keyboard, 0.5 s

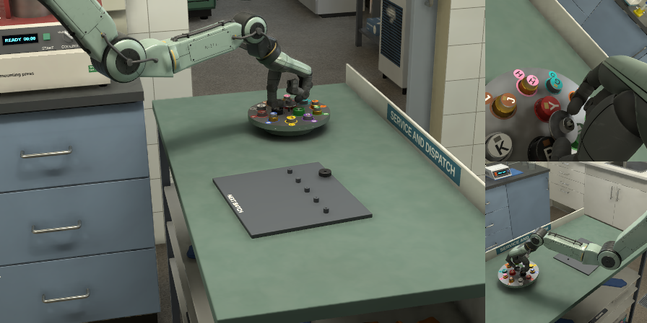R 102 696 1978, 2 100 1, 87 -2 50, 21, tips 22 28 129, 23 83 130, 8 54 76, -13 52 68. Base. Camera 1640, -1 39 92, 100 3 0

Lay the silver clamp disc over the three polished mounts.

> f4 x15
